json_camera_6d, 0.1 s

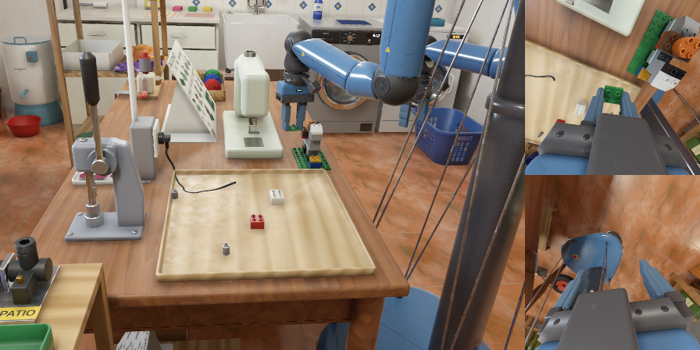R 476 -177 1502, -4 90 43, 73 -27 63, 94. L 84 -139 1324, -5 90 43, 95 -9 30, 31. Base. Camera 1353, 4 -90 -43
{"right": {"position": [0.476, -0.177, 1.502], "rotation": [-0.682, -0.339, 0.649, 0.731, -0.271, 0.626], "gripper": 0.094}, "left": {"position": [0.084, -0.139, 1.324], "rotation": [-0.305, -0.424, 0.853, 0.951, -0.090, 0.296], "gripper": 0.031}, "base": [0.000, 0.000, 0.000]}

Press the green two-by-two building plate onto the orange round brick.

{"right": {"position": [0.476, -0.177, 1.503], "rotation": [-0.682, -0.338, 0.649, 0.731, -0.271, 0.627], "gripper": 0.094}, "left": {"position": [0.116, -0.167, 1.367], "rotation": [-0.212, -0.431, 0.877, 0.976, -0.060, 0.207], "gripper": 0.020}, "base": [0.000, 0.000, 0.000]}
